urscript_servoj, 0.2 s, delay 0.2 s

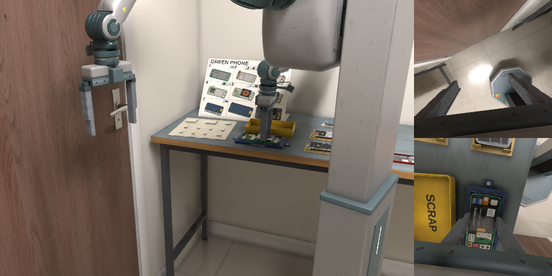R joints 48 64 -95 126 -132 69 54, 357 -330 33, 0 0 -100, -30 95 0, 64. L joints 114 -23 142 126 -84 -44 -95, 464 319 218, 0 0 -100, 0 -100 0, 128. Torso joints 909. Base. Camera -365 922 534, 60 -73 -34, -77 -63 0
servoj([0.8352, 1.1133, -1.6509, 2.1927, -2.3118, 1.1966, 0.9358]) # right
rq_move(127) # right
servoj([1.9852, -0.4095, 2.4783, 2.2016, -1.4704, -0.7664, -1.6551]) # left
rq_move(0) # left
set_torso([0.909])
set_base([0.000, 0.000, 0.0000])

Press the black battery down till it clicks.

servoj([0.8360, 1.1133, -1.6504, 2.1906, -2.3085, 1.1951, 0.9330]) # right
rq_move(97) # right
